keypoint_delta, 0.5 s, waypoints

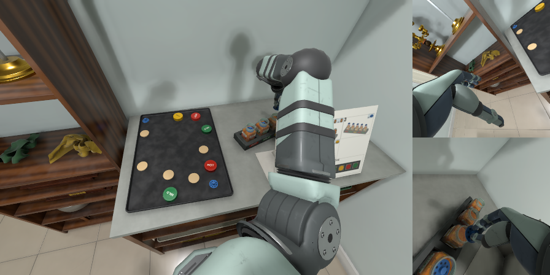R 343 463 612, -1 100 -1, 93 1 36, 5, tips 13 29 105, 20 46 106, 6 47 105, -8 35 50. L -383 318 33, 0 100 0, 62 0 -78, 81, tips 13 10 103, 18 -89 104, 3 -89 105, -11 -90 102. Base. Head -39 49. Camera 639, 0 75 66, 100 0 0

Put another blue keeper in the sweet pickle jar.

R515496501506501503498501498t501507498i499496498m500497499r500500500 L500500500500500500500500500 B500500500 E500500
